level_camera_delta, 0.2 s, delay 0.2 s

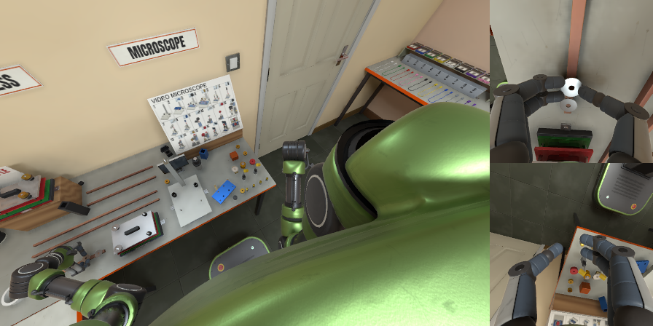R 218 692 392, 0 100 0, -63 0 -78, 26, tips 0 -22 145, 12 21 147, -12 21 146. L -719 860 17, -1 100 0, -48 0 87, 17, tips 0 18 129, 12 -17 130, -12 -16 130. Base. Camera 879, 0 85 52, 100 0 0

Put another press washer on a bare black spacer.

R500500500t500500500i500501499m500500500 L515454513500503500497t500498499i500502499m500501499 B500500500
